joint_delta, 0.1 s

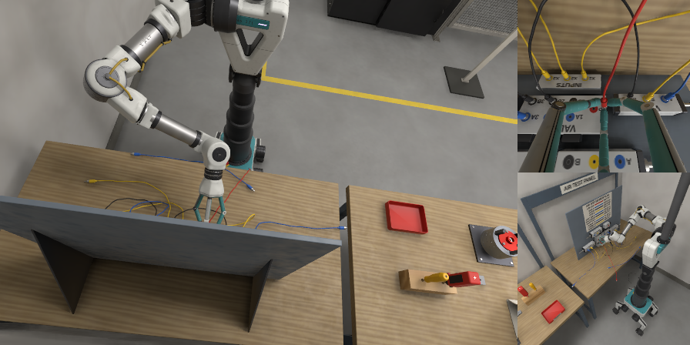R joints 88 30 -126 113 19 -67 54, 661 -50 954, 73 1 -68, 33 87 37, 13, tips 0 -11 200, 9 7 198, -14 8 200. Torso joints 452. Base. Camera 911 23 1964, -45 7 -89, -10 99 13

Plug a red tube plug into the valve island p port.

R500500500500500500500487t500508498i493489496m500500500 B500500500
